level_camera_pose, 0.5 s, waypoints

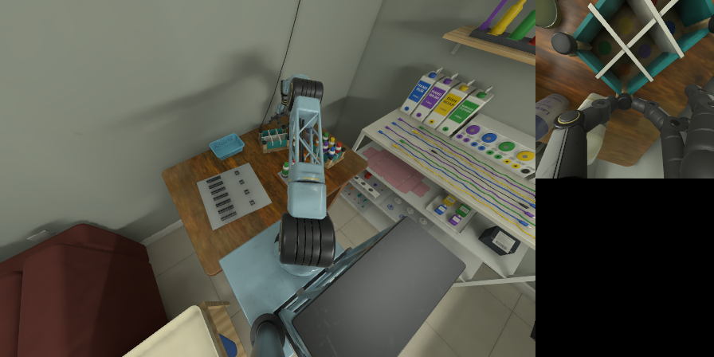R 116 844 1048, -1 100 1, -86 -1 52, 19, tips 0 -22 175, 30 102 172, 0 20 177, -30 107 170. Camera 948, 0 82 57, 100 0 0
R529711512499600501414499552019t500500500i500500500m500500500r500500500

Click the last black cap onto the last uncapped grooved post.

R529713512499600501414499552004t500535482i500493503m500449467r500490506
